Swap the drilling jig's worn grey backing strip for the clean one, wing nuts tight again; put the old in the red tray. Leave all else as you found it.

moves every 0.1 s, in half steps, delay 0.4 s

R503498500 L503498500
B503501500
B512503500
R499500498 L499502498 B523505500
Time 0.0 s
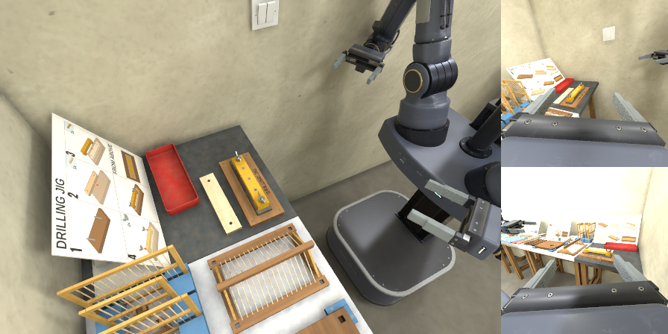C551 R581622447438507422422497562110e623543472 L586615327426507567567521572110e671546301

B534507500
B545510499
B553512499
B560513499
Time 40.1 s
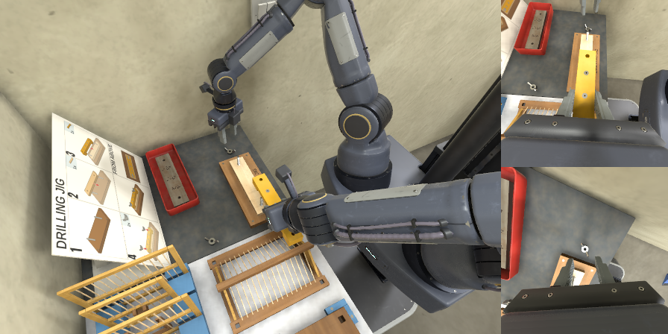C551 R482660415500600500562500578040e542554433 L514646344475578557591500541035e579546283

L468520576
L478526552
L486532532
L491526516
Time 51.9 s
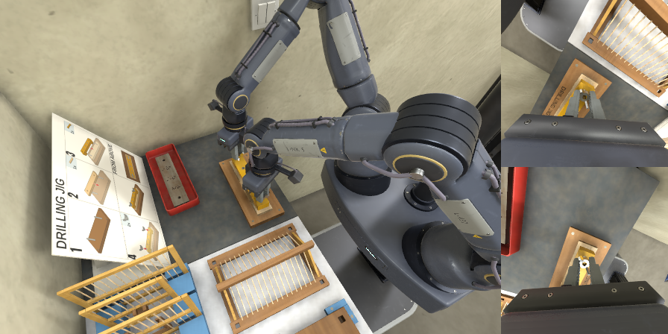C551 R490661396500600500561500579017e541551428 L509661357500600500439500421017e559560314

R502506499 L503506498
hold
hold
R503500500500522500500 L503500498500524500500
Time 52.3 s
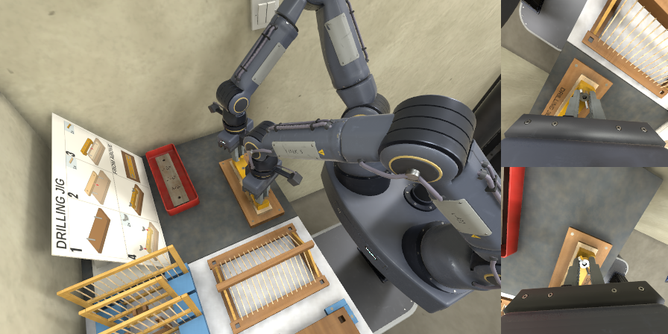C551 R491663396500600500561500579017e540552428 L508663357500600500439500421017e559561315

R503500500500546500500 L503500498500546500500
R503500500501556502500 L503500498500556500500
R503500500501554502533 L503500498500554500533
R503500500500534500500 L504500499500534500500
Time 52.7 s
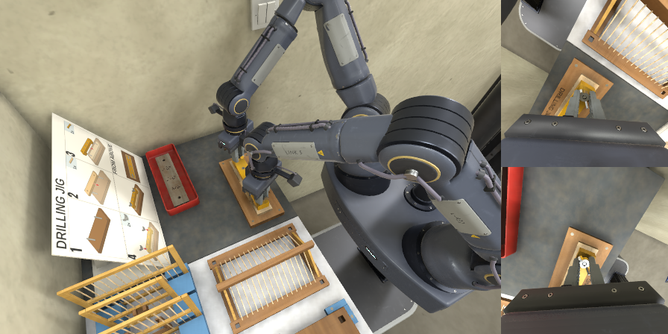C551 R491664396500600500561500579017e539553428 L508664357500600500439500421017e558561315

R503500500500514500500 L504500499500514500500
hold
hold
hold
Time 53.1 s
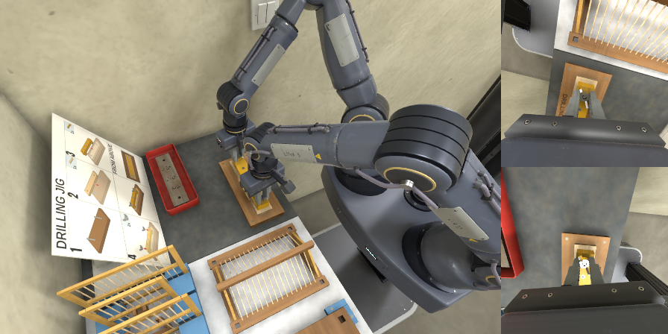C551 R491664396500600500585500553017e540552426 L508664357500600500415500447017e557563312

R504496499500496500500 L503496500500494500500
R508490504500470500500e510500510 L506490505500470500500
R509484513500444500500e519498516 L510484515500444500500
R498488526500442500500 L501488526500442500500
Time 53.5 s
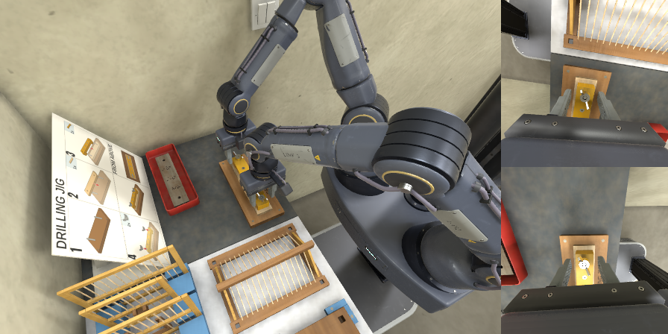C551 R491664396500600500588500548050e539552426 L508664357500600500412500453050e556563311

R490494534500454500500 L488494535500454500500
R496498539500476500500 L494500541500476500500
R514498541 L513500540
R536498526 L537498525
